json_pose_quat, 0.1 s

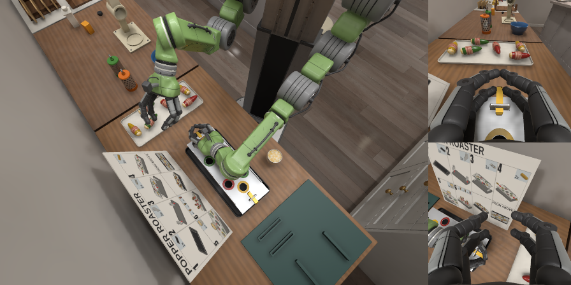R 592 -211 1117, 67 6 -74, 9 -100 0, 40, tips 18 -27 146, 18 28 147, -18 28 147, -18 -28 146. L 504 -149 942, -37 -81 -45, -91 41 2, 0, tips 18 7 146, 18 -7 146, -18 -12 147, -18 13 147. Base. Camera 769 95 1674, -32 -20 -93, -46 89 -3
{"right": {"position": [0.592, -0.211, 1.117], "rotation": [0.017, -0.932, -0.040, -0.359], "gripper": 0.040, "thumb": [0.018, -0.027, 0.146], "index": [0.018, 0.028, 0.147], "middle": [-0.018, 0.028, 0.147], "ring": [-0.018, -0.028, 0.146]}, "left": {"position": [0.504, -0.149, 0.942], "rotation": [0.443, 0.468, -0.712, 0.278], "gripper": 0.000, "thumb": [0.018, 0.007, 0.146], "index": [0.018, -0.007, 0.146], "middle": [-0.018, -0.012, 0.147], "ring": [-0.018, 0.013, 0.147]}, "base": [0.000, 0.000, 0.000]}

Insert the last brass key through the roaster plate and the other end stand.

{"right": {"thumb": [0.018, -0.028, 0.146], "ring": [-0.018, -0.028, 0.147]}, "left": {"position": [0.506, -0.143, 0.942], "rotation": [0.443, 0.468, -0.713, 0.277], "thumb": [0.018, 0.005, 0.145], "index": [0.018, -0.005, 0.145], "middle": [-0.018, -0.005, 0.144], "ring": [-0.018, 0.007, 0.144]}}
